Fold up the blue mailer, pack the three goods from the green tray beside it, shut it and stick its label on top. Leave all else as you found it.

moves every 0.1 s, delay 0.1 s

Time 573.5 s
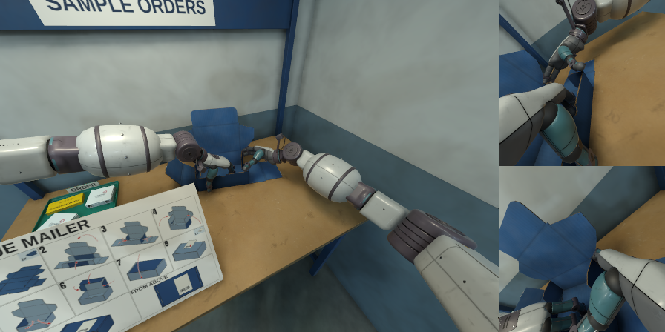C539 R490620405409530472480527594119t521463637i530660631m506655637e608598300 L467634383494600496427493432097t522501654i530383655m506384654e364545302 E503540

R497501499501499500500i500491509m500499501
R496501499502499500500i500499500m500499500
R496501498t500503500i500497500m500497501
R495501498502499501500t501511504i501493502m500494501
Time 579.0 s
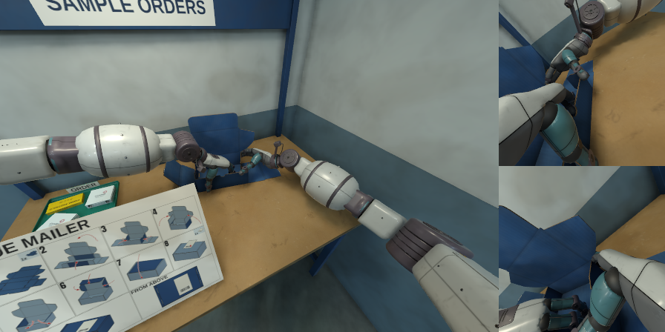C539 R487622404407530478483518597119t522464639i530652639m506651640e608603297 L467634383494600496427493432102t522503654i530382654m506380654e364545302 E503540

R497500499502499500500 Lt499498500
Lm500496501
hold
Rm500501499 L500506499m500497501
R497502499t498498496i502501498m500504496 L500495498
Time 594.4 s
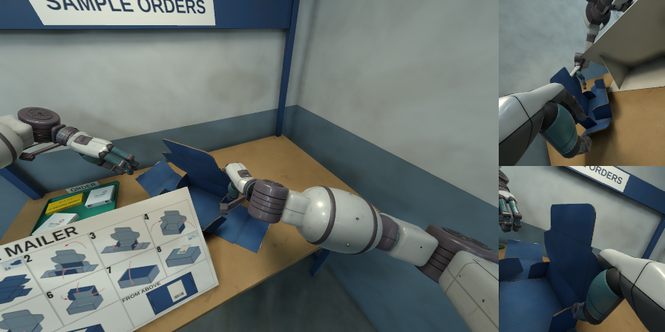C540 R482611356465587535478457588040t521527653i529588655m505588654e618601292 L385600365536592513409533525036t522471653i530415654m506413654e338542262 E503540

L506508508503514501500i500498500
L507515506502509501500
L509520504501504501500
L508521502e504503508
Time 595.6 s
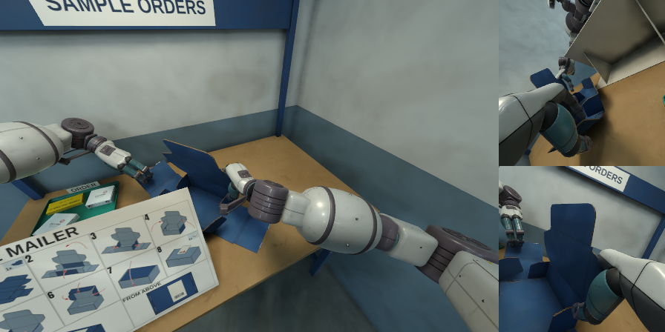C540 R482611356465587534478457588041t521527653i530589654m505588654e618601292 L392615369538592510414531541038t522471654i530413654m505413654e343547272 E503540

Ri500499500 L503499500501500501500t500493499i500504500m500505500
L506498499501500502500t500494500
Ri501499500 L507496497501500503500i500504500m500505500
L507496497501500503500t500497500i500504500m500505500
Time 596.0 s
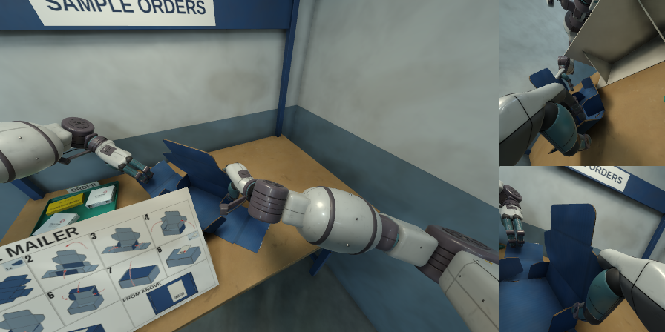C540 R482611356465587534478457588041t521527653i529588655m505588654e618601291 L394614369536593511414529542029t522466653i530416654m505417654e342546271 E503540

L507496497502500503500t500496500i500504500m500505500
L508496497502500503500t499496500i500504500m500505500
L508496497501500503500t499496500i500504500m500505500
L507496498501500503500t500496500i500504500m500505500
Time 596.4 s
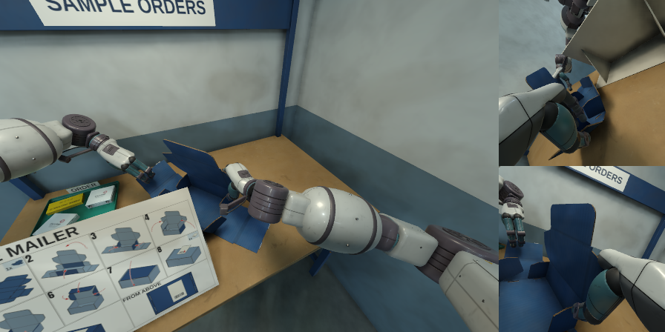C540 R482611356465587534478457588041t521527653i530588655m505588654e618601291 L397612368532594513412524542019t521462653i530421654m506423654e341545270 E503540

Ri500499500 L507496497501500502500t500495500i500504500m500505500
L507496497502500502500t500495500i500505500m500505500
L508497497502500503500t500495500i500505500m500505500
L508496498501500503500t500495500i500505500m500505500
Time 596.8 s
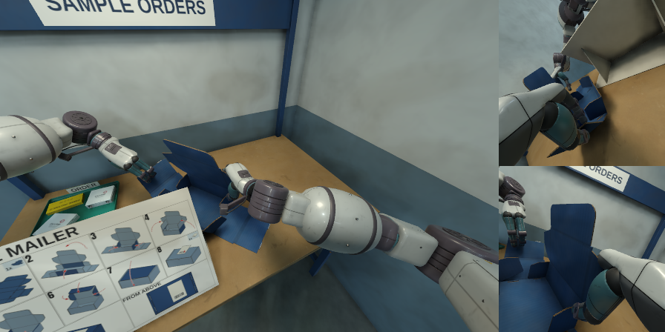C540 R482611356465587534478457588041t521527653i530588655m505588654e618601291 L399611367528595515412519542008t521457653i530426655m506429655e340544268 E503540

L505497499t500495500i500505500m500505500
Lt500495500i500505500
Ri499499500 L500500500t500500499i500505500m500501500
Lt500494498i500503499m501503499
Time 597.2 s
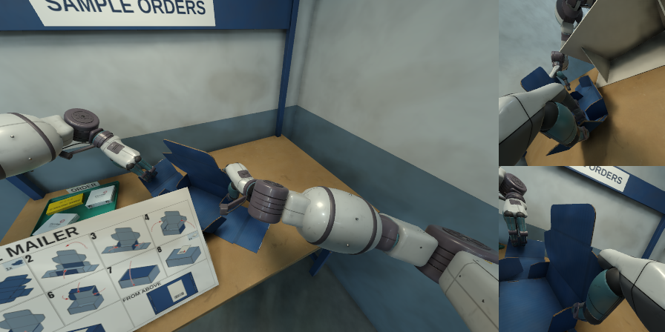C540 R482611356465587534478457588041t521527653i530588655m505588654e618601291 L401610367526595516411517543001t522454654i530431655m505433655e340544268 E503540

Lt502481493i499510495m501507496
Lt503469488i499516493m501510495
Lt504466485i499519491m501512494
hold
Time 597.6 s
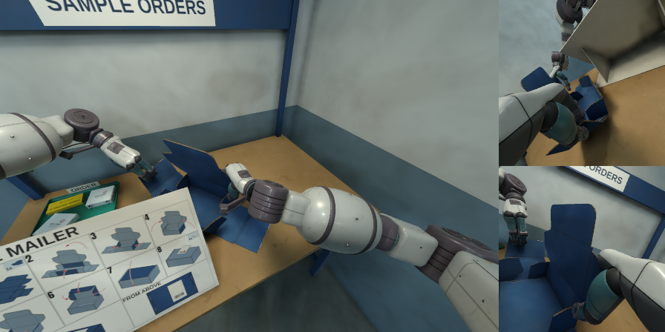C540 R482611356465587534478457588041t521527653i529588655m505588654e618601292 L401610367526595516411518543000t522451653i530433654m506434655e340544268 E503540

Ri501499500 Lt504468486
hold
R501500500
R511501501
R523501503
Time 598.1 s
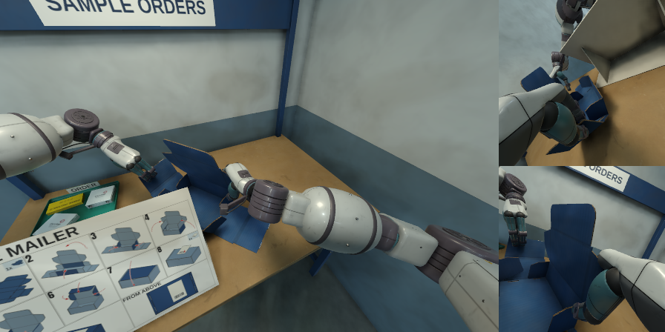C540 R482611356465587534478457588041t521527653i530588655m505588654e619601291 L401610367527595516411518543000t522451653i530433654m507434655e340544268 E503540

R531501504e528490484
R532501504e529488483 Le500496500
R532501504i500501500e529487482
R533500503e529486479
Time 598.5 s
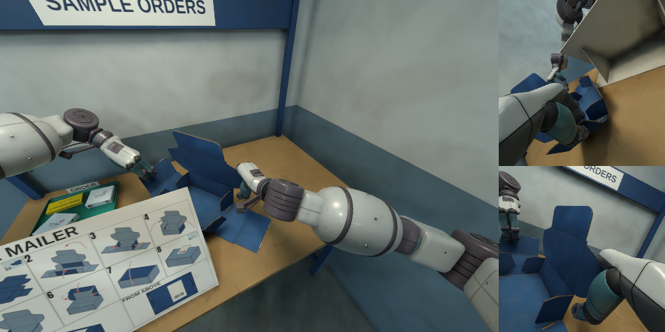C540 R494611358465587534478457587040t521527653i530587655m505588654e630596284 L401610367526595516411518543000t522451653i530433654m507434655e340543268 E503540

R536499498e531485476 L501501502
R538498494e533483472 L503500506
R540498491e533481470 L505500509
R538496491e532479469 L505500510
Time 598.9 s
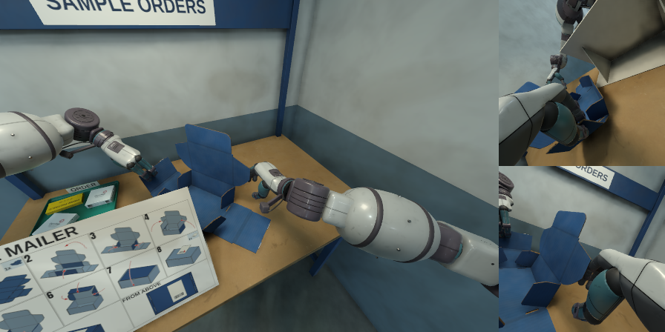C540 R510611357465587535478457587041t521527653i530588655m505588654e644589273 L402610368527595516411518543000t522451653i530433654m507433655e341543270 E503540

R528489495e523480479 L504501509500499501500
R516480499e513482492 L504500507500497500500
R508476501e507484501 L503501504500494500500
R506477502e506484502 L502501501500492500500t504469486m500513493
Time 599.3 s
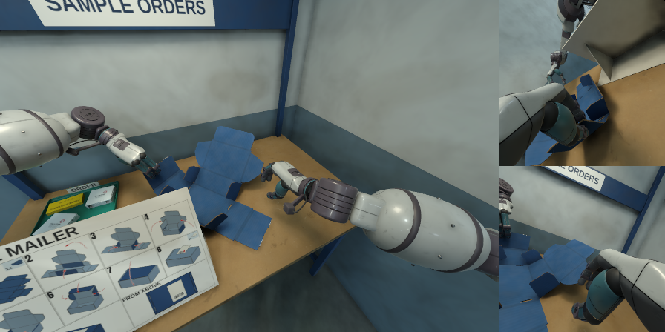C540 R520605355465587535478456587041t521527653i530588655m505588654e651581268 L404610371526595516410518541000t522451653i530433654m507433655e342543272 E503540

R504476504e504485504 L503500500501491500500
R502476507500499500500e502486507 L504499500501491500500
R497481512500498500500 L505500500500490500500
R492486517500498500500 L505500502500490500500
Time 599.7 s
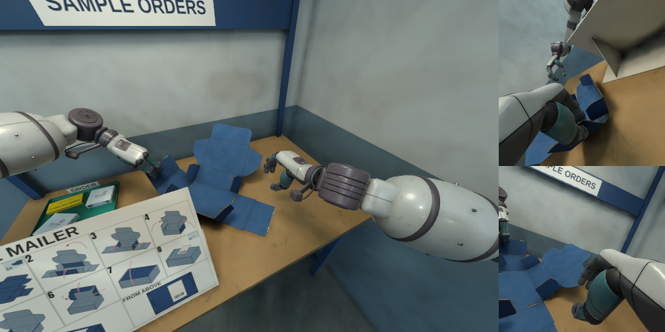C539 R521596357465587534478457587041t521527653i530588655m505588654e651576271 L405610372524595519406517529000t522451653i530433654m506434655e340543268 E503540

R487493520501497500500 L505501502500489500500
R485497520501497501500 L505501502501489500500
R485501520500497501500 L507500501501489500500
R484501519500497500500 L508499502501489500500
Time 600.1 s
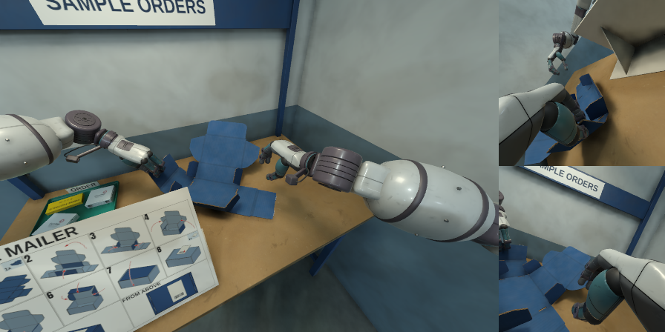C540 R516593364463587533474456586041t521527653i530588655m505588654e646577278 L407610373520595523403517515000t522451653i530433654m506433655e338542264 E503540

R484501520501497500500e486501518 L508500503500488500500
R484501520501498500500e487501517 L507500504500488499500
R484501520501498501500e486501517 L508500505501489499500
R484501520501497501500e485502516 L509500505501489500500
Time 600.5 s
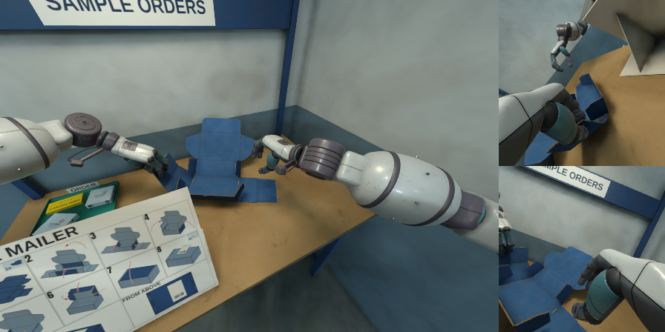C540 R509593373462587532471456585041t521527653i530588655m505588654e640577285 L410610374517595525402517499000t521451653i530434654m506433655e337542261 E503540

R484501520501497500500 L510500505500489500500
R484501519500497500500 L509500506500489500500
R484502519500497500500 L509501507501489500500i499517492m501515492
R484501520501497501500 L509500507501489500500
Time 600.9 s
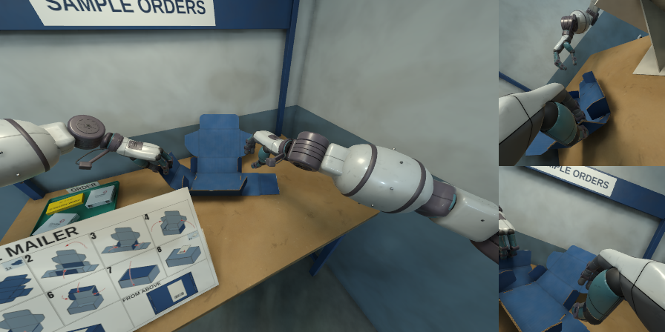C540 R502594381460587531467456583041t521527653i530588655m505588654e634578292 L414610377512595528403517484000t521451653i530434654m506432655e337542261 E503540

R485501520501498501500 L509500507500489500500
R484501519501498501500 L509500508500490500500e501494503
R484502519501497500500 L509500509501490500500
R485503519501497500500e485496514 L510500508501491500500
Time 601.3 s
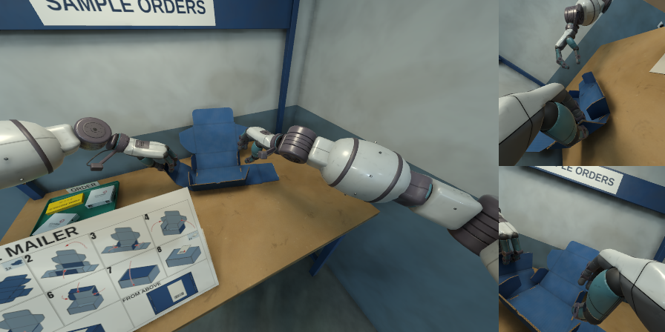C540 R495594388458586530464454582041t521527653i530588655m505588654e627578298 L417610380508595529406517471000t521451653i529434654m506432655e337540262 E503540

R487505517 L509500508500491500500
R489510514500498500500 L508499508500492500500
R492516510 L507500509500494500500
R496516507 L505500511501495500500
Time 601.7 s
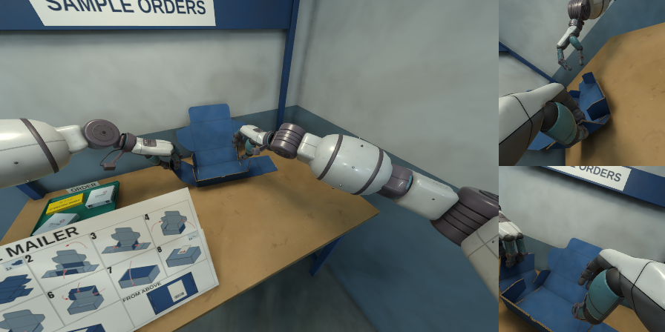C540 R490598395458586528461455580041t521527653i530588655m505588654e622578302 L421610383505595530410517460000t521451653i529434654m506433655e339539265 E503540

R498518502 L502501512
R499518501 L501500512
R500518500 L500500508500499500500
R500517500
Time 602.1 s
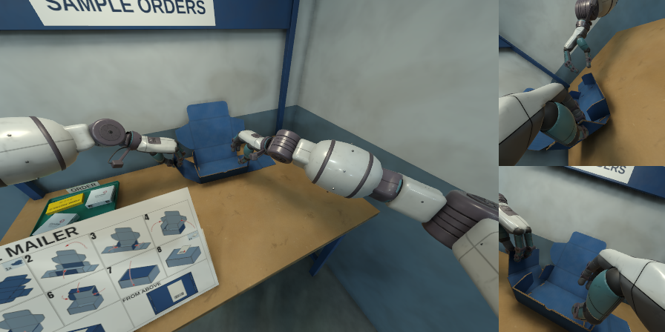C540 R489605396458586528461454580041t521527653i530588655m505589654e621583301 L422610388504595531411517458000t521451653i529434654m506433655e340539268 E503540

R500511500
hold
hold
hold
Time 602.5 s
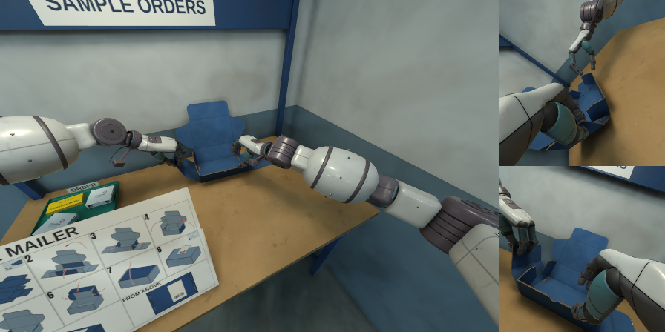C540 R489609396458586529461454580041t521527653i530588655m505589654e620584300 L422610388504595531411517457000t521451653i529434654m506433655e340539268 E503540

R498514497496504499500t500503500i500496500m500497500e495506501
R496526495493508497500t500504500i500494500m500495500e489513502
R494532499494507497500t500504500i500494500e487516502
R495528506t500504500i500494500m500495500e488513501
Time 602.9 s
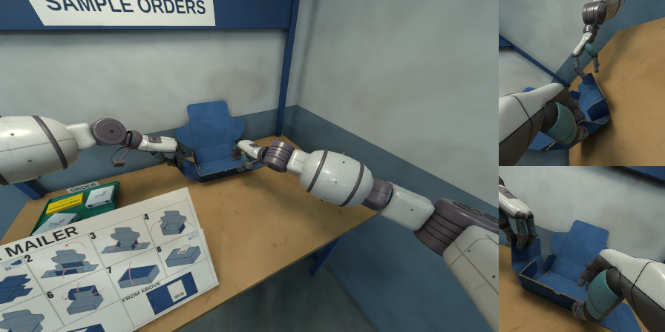C540 R488616395462589526466461586033t522531653i530583655m505584654e617588300 L422610388504595531411517457000t521451653i529434654m506433655e340539268 E503540

R496528509t500503500i500494500m500495500e490512500
R497525509t500503500i500494500m500495500e491511500
R498516506t500504500i500494500m500495500 L500500500
Ri500494500m500495500
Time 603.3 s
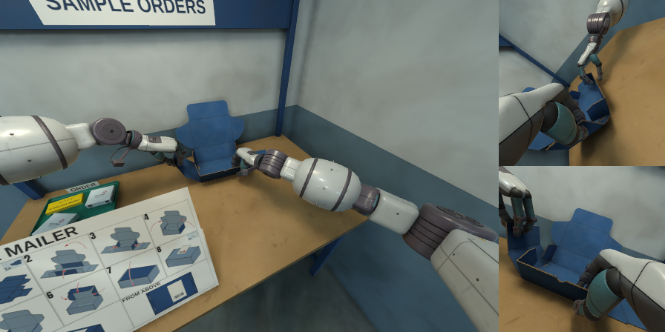C540 R487626398462589525467461586023t522534653i530576655m505578654e614592300 L422610388504595531411517457000t521451653i529434654m506433655e340539268 E503540

R500500501t500504500i500494499m500495500 Lt506469487i500516493m501516492
Rt500504500i500493499m500495500
R500500500t500504500i500494500m500495500
Rt499504500m500495500
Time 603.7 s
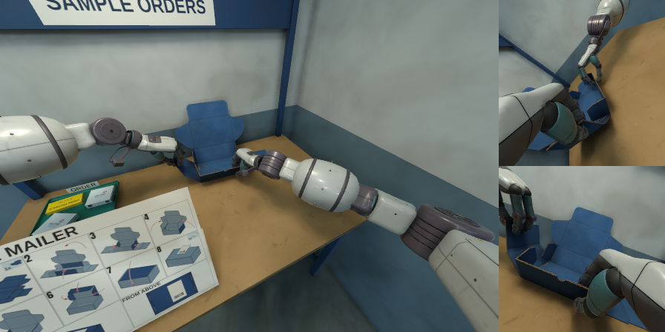C540 R487626399462589526467461586011t522539653i530569655m505572654e613592301 L422610388504595531411517457000t522451653i529434654m507433655e340539268 E503540

Rt499504500i500496500m500495500
Rt500505500m500495500
Rt500505500m500495500
Rt500505500
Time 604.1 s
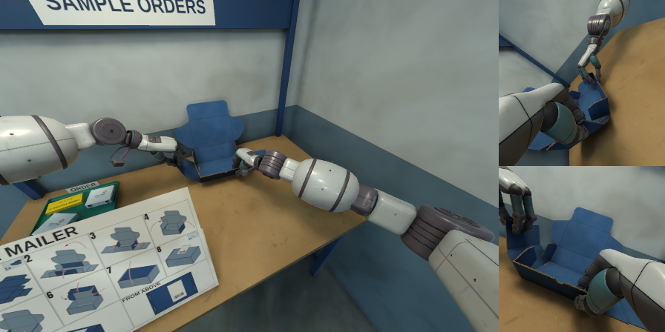C540 R487626399462589526467461586002t521544653i530565655m505566655e613592301 L422610388504595531411517457000t522451653i529434654m507433655e340539268 E503540

Rt500505499i499496499m501498499
Rt502517494i499488495m501495497
Rt503528488i499481491m501491494 Lt504476490i500512495m500513493
Rt504530486i499479490m501490494 Lt501492498i500504499m500504498
Rt503531487i498479491m501489495 Lt500501500i500499500m500499500
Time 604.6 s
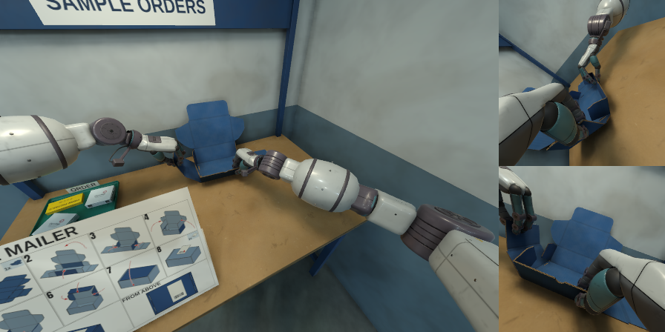C540 R487626399462589526467461586000t522546653i532563654m506565654e613592300 L422610388504595531411517457000t522451653i530433654m507433655e340539268 E503540

Rt503530487
Ri498479490 Li500499500m500499500
Lt500500499i500499500
Lt500502500i500497500m500497500
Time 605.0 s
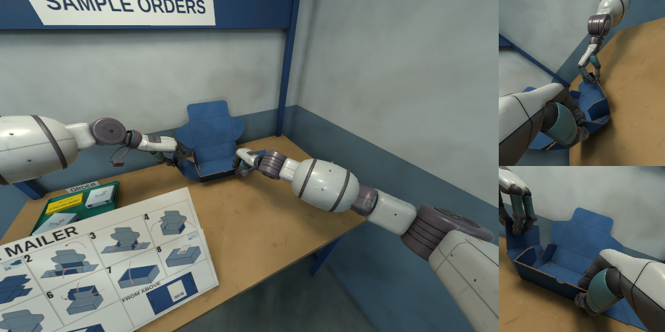C540 R487626399462589526467461586000t522546653i529563654m507564654e613592300 L422610388504595531411517457002t521454654i530432654m507431655e340539268 E503540

Lt500507500i500492500m500492500
Lt500511499i500489500m500489499
Lt500511499i500488500m499489499
Lt500511500i500488501m499490500
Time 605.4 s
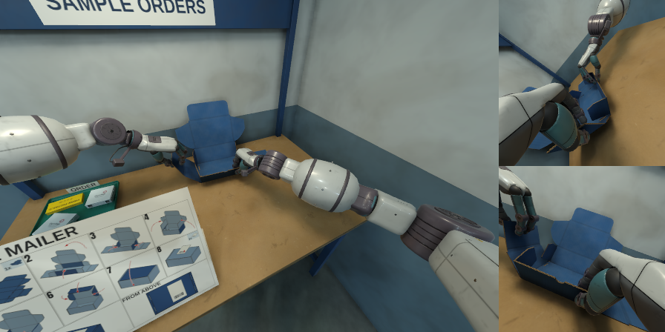C540 R487626399462589526467461586000t522546653i529563654m507564654e613592300 L422610388504595531411517457022t521463653i530421654m507420655e340539268 E503540

Lt500510501i500488501m499490500
Lt500511501i500488501m500490500
Lt500510500i500490500m500490500
Li500494500
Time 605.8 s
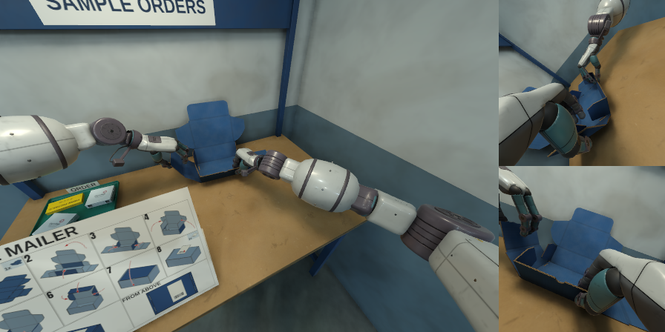C540 R487626399462589526467461586000t522546653i529563654m507564654e613592300 L422610388504595531411517457048t521476654i530406655m506408655e340539268 E503540

Li500498500m500497500
hold
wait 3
L500499500
L498493497
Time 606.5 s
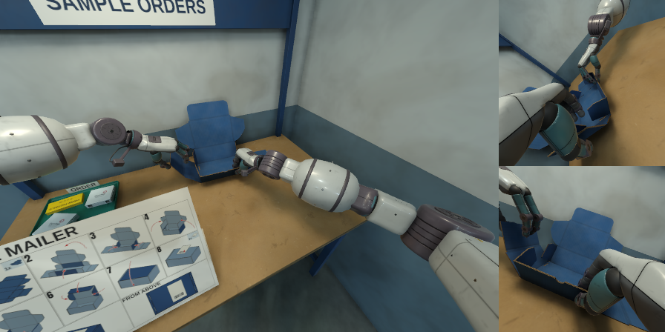C540 R487626399462589526467461586000t522546653i529563654m507564654e614592300 L422610388504595531411517457054t521479653i530404655m506405655e340539268 E503540

L495486494
R499501502 L493481492
R498501505500499500500 L493481493
R497500510499498499500 L490483496499498499500e495494489
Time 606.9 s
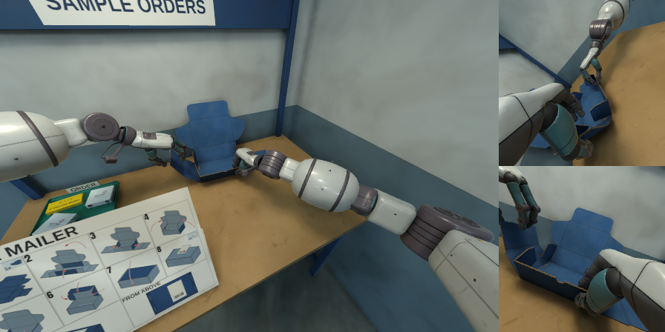C539 R487626400462589526466461586000t522546653i529563654m507564654e613592301 L419603386504595531411518457054t521479653i530404655m506405655e338537264 E503540

R495501515496498499500 L483486500498496497500e495495488
R492501521494498498500 L476492507497493494500e496498491
R490501524492497497500 L471499513496491492500
R489501527491497496500 L469504517495490491500
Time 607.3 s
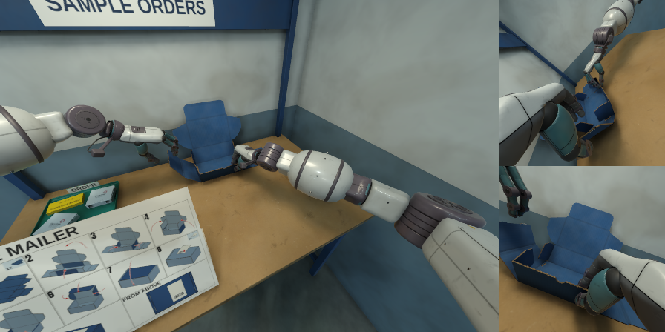C539 R484625406463591518462468587000t521546653i529563654m507564654e608584308 L411599387508596528417522449054t521479653i530404655m506405655e337536261 E503540

R490501530491497495500e472470526 L469502519496489491500
R488501531491497495500e468472525 L470505519496489491500
R489502530492498496500e466477522 L470506518496489491500
R488502527492499496500 L472511516497490492500
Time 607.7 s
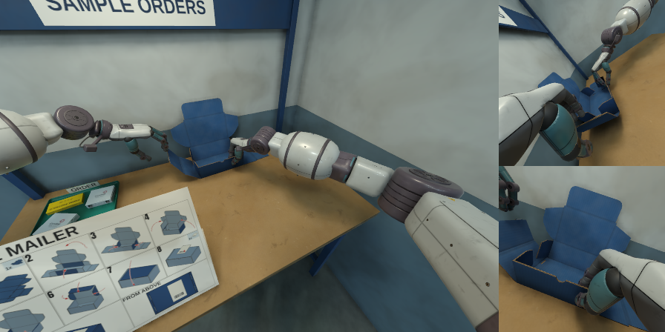C539 R480625418469595505457482589000t521547653i529563654m507564654e596574318 L399601394517596524429528435054t521479653i530404655m506405655e337538261 E503540

R489502524493500496500 L475513515499490493500
R489502520494500497500 L480520511501491495500
R492502516495500497500 L484523509502492496500
R494502512497500498500 L487524507503494497500
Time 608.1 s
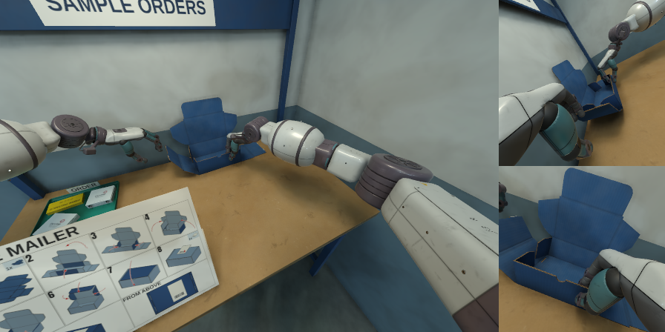C539 R476625425473596495456492590000t521547653i529563654m507564654e583570324 L390608399522594526441534427054t521479653i530404655m506405655e337542261 E503540

R496502508498500499500 L489523506503494498500
R498502505 L493516504
hold
L500500501501500500500
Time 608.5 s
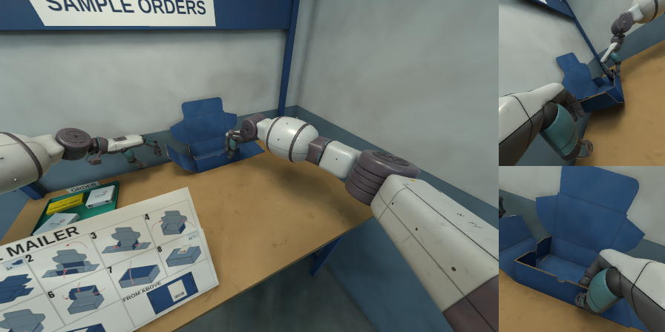C539 R475625427474596493456495590000t521547653i529563654m507564654e579569325 L387614400522593530445537425054t521479653i530404655m506405655e337545260 E503540

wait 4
L500501501
hold
hold
R500502502503502501500 L500501501
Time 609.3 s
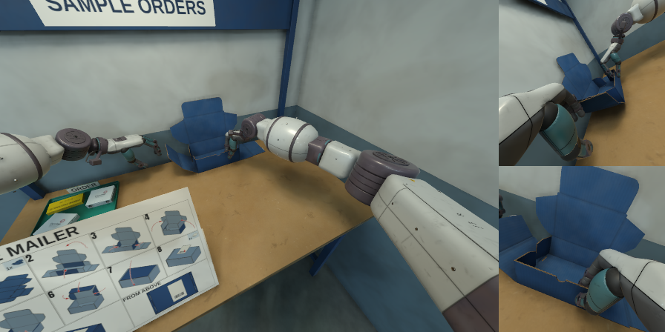C539 R475625427474596493456495590000t521547653i529563654m507564654e579569325 L387614401522593530445537425054t521479653i530404655m506405655e337545260 E503540

R499502503506503502500
R499502504507503503500
R498502504507503503500
R499502504507504503500 L500501501
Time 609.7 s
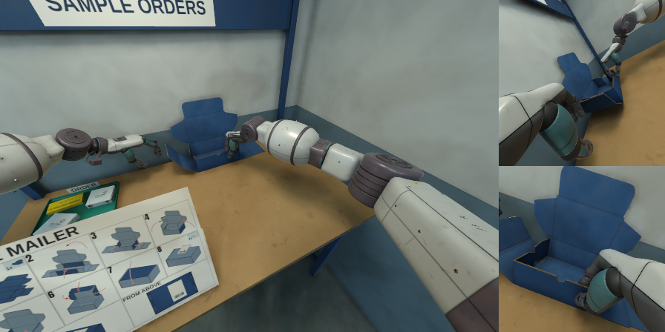C539 R474625429471596502460486591000t521547652i529563654m507564654e582571324 L387614401522593530445537425054t521479653i530404655m506405655e337545260 E503540

R498502503507503503500e508504497
R499501502505502502500
hold
hold
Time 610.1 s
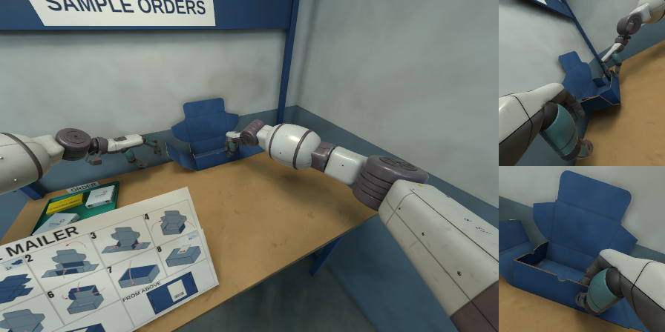C539 R474625429469595509463479591000t521547652i529564654m507564654e584572323 L387614401522593530445537425054t521479653i530404655m506405655e337545260 E503540

R500501500 L503507502501500499500
R501501499 L506513503503500498500
R501501498 L508517504504500497500
R501501498 L508515504504500497500
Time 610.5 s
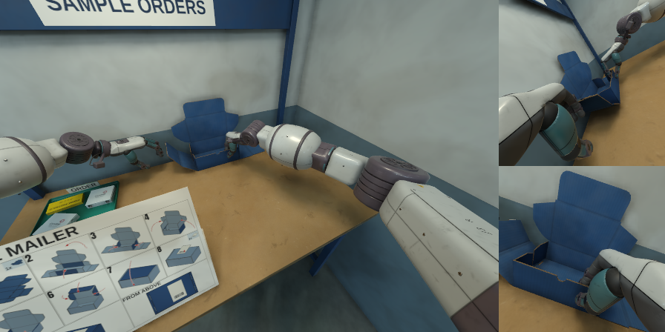C540 R474625429468594509464479591000t521547652i529564654m507565655e585572322 L389618401524591533446541426054t521479653i530404655m506405655e337548261 E503540

R501501498 L505510503
L502504501501500499500
hold
Rt505529487m500489493 L500501500
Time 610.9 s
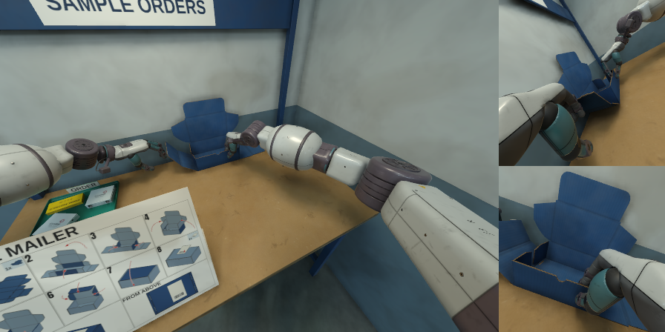C540 R475625428468594509464479591000t521547652i529563654m507565655e586572322 L391620402526590535447544427054t521479653i530404655m506405655e338550261 E503540

L502501502
L513502507502500499500
L524502512503500499500e506511511
L529499514503500500500
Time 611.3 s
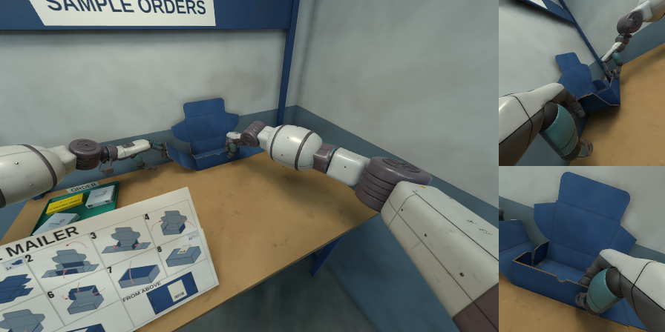C539 R475625428468594509464479591000t521547652i529563654m507565654e586572322 L396620405527589537447546428054t521479653i530404655m506405655e339552263 E503540

L528496514502500501500
L528493513502501502500
L527493513502501502500
L527493513502501502500
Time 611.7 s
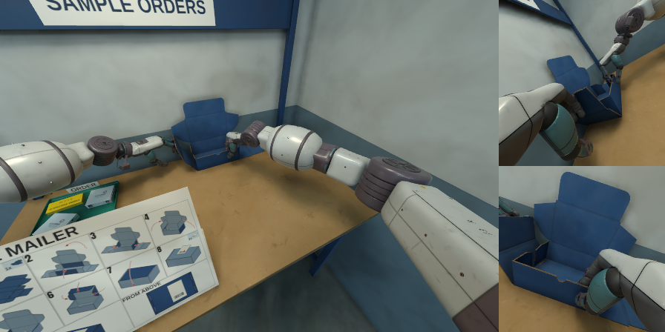C540 R475625428468594509464479591000t521547652i529563654m507565654e586572322 L407618410525588539446547430054t521479653i530405655m506405655e342552270 E503540

L526494513502502503500i500500499e509490518
L526494513502503504500
L525494513502503504500
L525494513502503503500
